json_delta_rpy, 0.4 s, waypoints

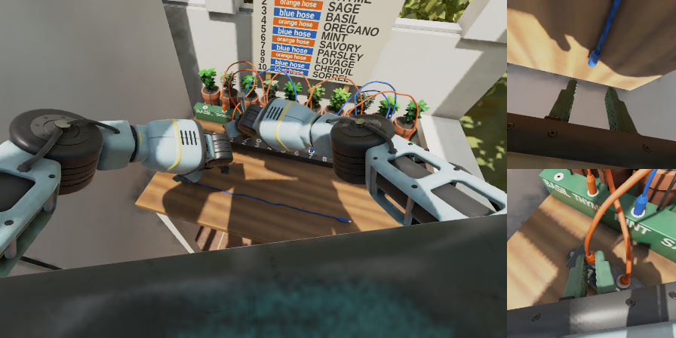R 704 -10 74, 65 28 -71, 39 -92 -1, 12. L 537 174 61, 26 67 -70, -93 36 0, 40. Base. Camera 105 -9 620, 59 -7 -80, -12 -99 0

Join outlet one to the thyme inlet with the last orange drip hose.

{"right": {"position": {"x": 2.3, "y": -2.0, "z": -8.5}, "grip": 0.00}, "left": {"position": {"x": 0.2, "y": 0.2, "z": -0.2}}, "base": {"forward": 0.3, "left": 0.1, "turn_left": 0.0}}
